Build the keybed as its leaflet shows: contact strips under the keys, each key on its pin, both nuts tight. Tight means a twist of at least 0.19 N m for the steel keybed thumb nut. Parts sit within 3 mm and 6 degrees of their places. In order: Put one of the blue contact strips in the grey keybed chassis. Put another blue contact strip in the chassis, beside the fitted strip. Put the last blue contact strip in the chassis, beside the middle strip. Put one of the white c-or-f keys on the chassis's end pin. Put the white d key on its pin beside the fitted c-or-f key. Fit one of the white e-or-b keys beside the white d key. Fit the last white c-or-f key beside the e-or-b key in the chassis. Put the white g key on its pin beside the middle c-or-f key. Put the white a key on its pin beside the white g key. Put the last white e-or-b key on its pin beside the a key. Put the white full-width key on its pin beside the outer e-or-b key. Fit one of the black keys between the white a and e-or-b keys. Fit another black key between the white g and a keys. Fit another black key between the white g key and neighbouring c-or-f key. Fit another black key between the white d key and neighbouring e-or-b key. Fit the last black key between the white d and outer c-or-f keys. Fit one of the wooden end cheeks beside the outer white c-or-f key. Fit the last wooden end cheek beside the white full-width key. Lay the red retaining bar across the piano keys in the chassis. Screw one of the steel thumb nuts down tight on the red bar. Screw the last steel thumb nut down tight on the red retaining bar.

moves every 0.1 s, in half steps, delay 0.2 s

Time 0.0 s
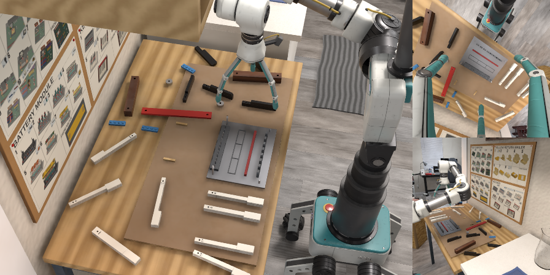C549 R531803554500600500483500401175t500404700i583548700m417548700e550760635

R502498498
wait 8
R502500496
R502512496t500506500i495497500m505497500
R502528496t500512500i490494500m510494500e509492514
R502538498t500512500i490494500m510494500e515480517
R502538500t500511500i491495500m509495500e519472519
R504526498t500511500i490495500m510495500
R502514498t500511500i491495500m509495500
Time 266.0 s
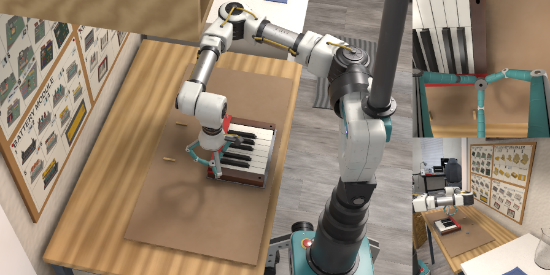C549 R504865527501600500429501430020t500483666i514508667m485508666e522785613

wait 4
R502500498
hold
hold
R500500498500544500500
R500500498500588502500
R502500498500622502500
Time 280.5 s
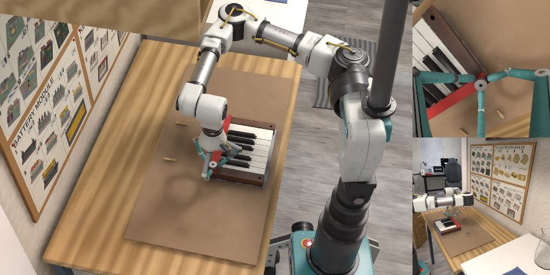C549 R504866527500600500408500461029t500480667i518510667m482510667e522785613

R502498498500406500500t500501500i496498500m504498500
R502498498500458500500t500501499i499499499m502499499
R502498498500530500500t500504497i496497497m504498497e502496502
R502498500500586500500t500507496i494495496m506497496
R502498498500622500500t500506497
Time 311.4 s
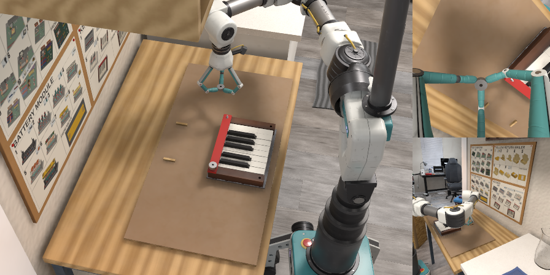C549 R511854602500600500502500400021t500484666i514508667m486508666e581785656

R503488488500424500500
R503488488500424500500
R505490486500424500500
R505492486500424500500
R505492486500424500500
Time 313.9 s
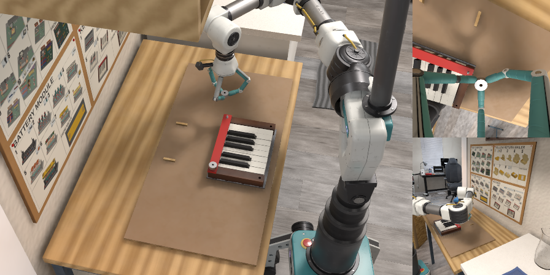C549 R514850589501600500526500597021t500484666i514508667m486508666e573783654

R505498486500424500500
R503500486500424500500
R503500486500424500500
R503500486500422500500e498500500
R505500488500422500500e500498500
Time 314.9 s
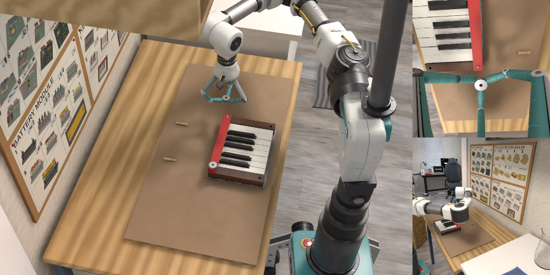C549 R515851584500600500423500563021t500484666i514508667m486508666e570783653

R503508486500424500500
R503510486500424500500
R505512486500424500500
R505518488500424500500
R505524488500426500500
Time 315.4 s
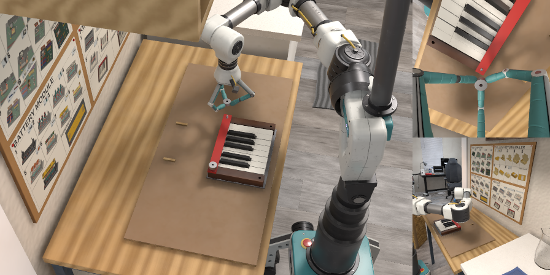C549 R516854582500600500401500512021t500484666i514508667m486508666e568784652

R504536490500442500500
R502542492500462500500e502508502
R502532496500480500500
hold
Ri494496497m505495497
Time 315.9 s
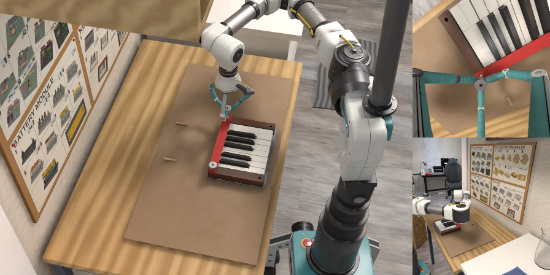C549 R516861580500600500405500467021t500484666i514508667m486508666e567786652

hold
hold
R502500496
R502502496
R502504496502500500500
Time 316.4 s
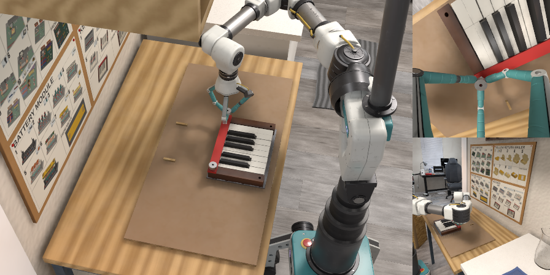C549 R516862580500600500406500466021t500484666i514508667m485507666e567786652

R502506496
R502508498
R502512498
R502512498
R502510498
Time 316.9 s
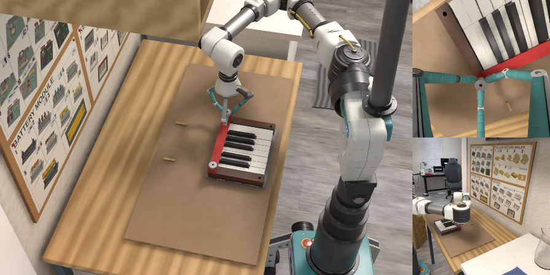C549 R516864580500600501406501466021t500484666i514508667m485507666e567786652

hold
hold
hold
R502498498500544502500
R502498498500588502500
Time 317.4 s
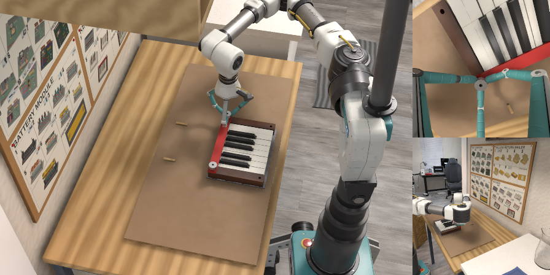C549 R516865580500600501406501466021t500484666i514508666m485507666e567787651

R502498498500622502500
R502498498500630500500e504498502
R502498498500632500500
R502498496500632502500
R504498496500632502500
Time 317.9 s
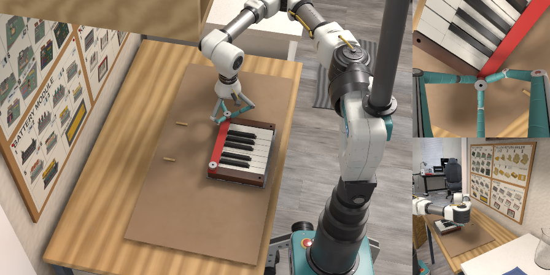C549 R516865580500600501406500534020t500484666i514508666m485508666e567787652

R504498496500632502500
R504498498500632502500e506498500
R502498496502632502500
R502496496502632502500
R502498496500632502500
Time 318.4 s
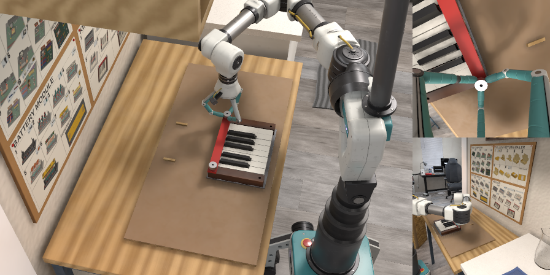C549 R516866580500600501476500597020t500484666i514508667m485508666e567787652

R502498496500632502500
R504498496500632502500e506500502
R502498496500634500500
R502496496500634500500
R502496496500632500500
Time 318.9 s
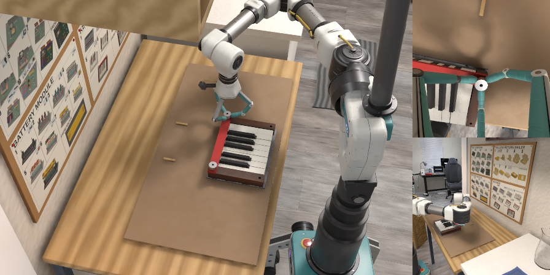C549 R516866580500600501567499574021t500484666i515508667m486508666e567787652

R502496496502632502500e502498500
R502498496502632502500
R502496496502632502500
R502498496500632502500
R502496496500632500500e506500504
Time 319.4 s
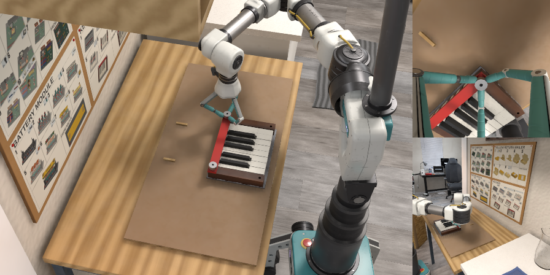C549 R516866580500600501599500485020t500484666i515508667m486508666e567788652

R502496496500634500500
R502496496500634500500
R502498498502632502500
R502498498502632502500e504498500
R502496498502632500500
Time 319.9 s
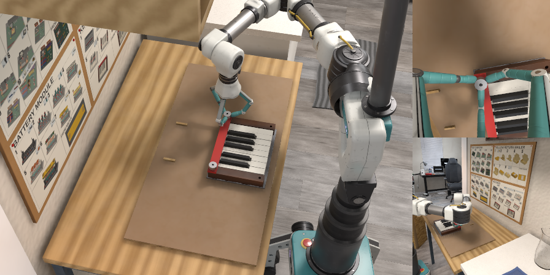C549 R516866580500600500542500409021t500483667i515508667m486508666e567788652

R502496498500626500500t500504498i495498498m504497498
R502498498500590500500t500501499i498499499m501499499
Rt500499500i501500500m499500500
Rt500499500m499500500
Rt500498500i502501500m499501500
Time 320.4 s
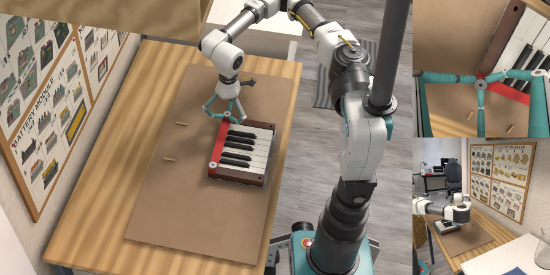C549 R516866580500600501460501409022t500482667i515508667m485508666e567788652

Rt500498500m498501500
Rt500498500i502501500
Rt500499500i501501500
Ri501501500m499501500
Ri501501500
R502500498t500499501m499501501
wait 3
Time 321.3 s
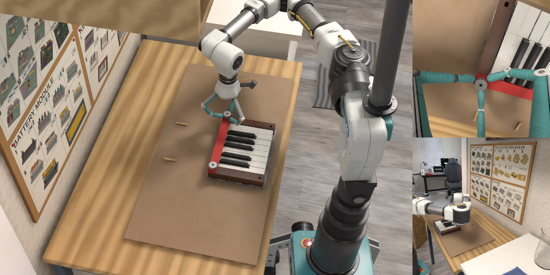C549 R516866580500600501457501410030t500479667i519510667m482510667e567788652

R502498498500454500500
R502498498500408500500
R502496498500374500500e506496504
R502496498500364500500
R502496496500362500500
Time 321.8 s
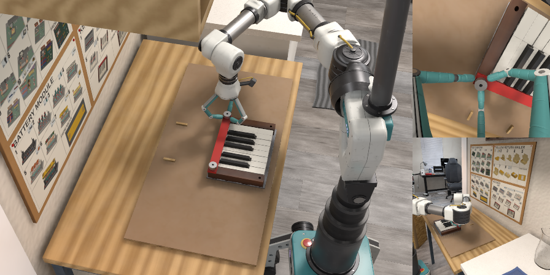C549 R516866580500600501487501401030t500478668i519510667m481511668e567788652

R502498496500360498500
R502498498500360498500e506498504
R500498498500360498500
R500498498500362500500
R502498498500362500500
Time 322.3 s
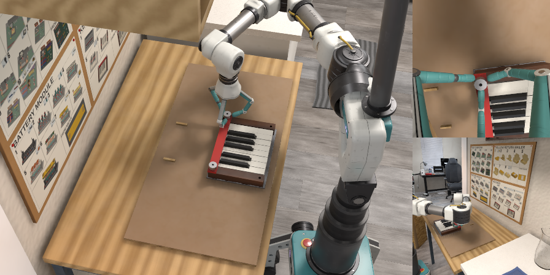C549 R516866580501600501578500438030t500478668i519510667m481511668e567787652

R502498498500362500500
R502496498500360500500e508498504
R502498498500360500500
R502498498500360498500
R502498498500360498500
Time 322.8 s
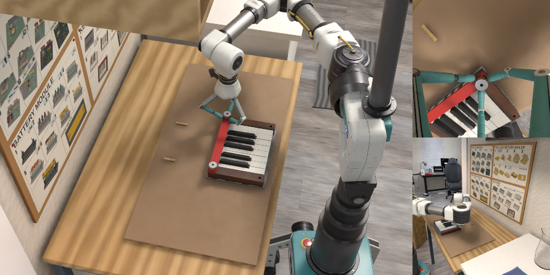C549 R516866580500600501594499535030t500478668i519510667m481511668e567788652

R502498498500360498500e504498502
R502498498500362500500
R502496498500362500500
R502496498500362500500
R502498498500360498500e506498504
